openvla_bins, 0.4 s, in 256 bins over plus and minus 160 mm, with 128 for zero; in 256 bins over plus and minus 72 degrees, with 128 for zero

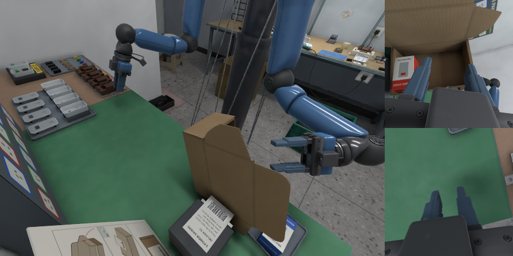R -334 -185 797, -32 82 47, -62 -56 55, 26. L 210 69 435, -100 6 0, -6 -98 -21, 54. Base. Camera 542, 6 -74 -67

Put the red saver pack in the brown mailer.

128 128 128 128 128 128 71 123 97 122 155 109 144 130 128 128 128
